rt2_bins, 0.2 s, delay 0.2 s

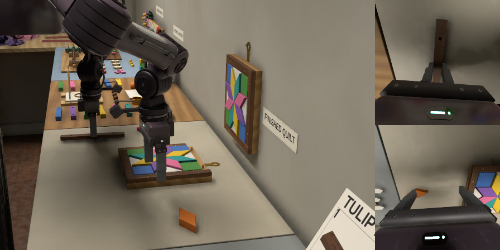R 325 -238 112, 1 0 -100, -9 100 0, 110. L 202 284 28, 0 0 -100, -4 -100 0, 21. Base. Camera 151 -1359 600, 21 92 -32, 98 -22 1

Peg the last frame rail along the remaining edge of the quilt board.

0 128 128 128 128 128 128 0 138 117 142 128 128 109 225 128 128 128
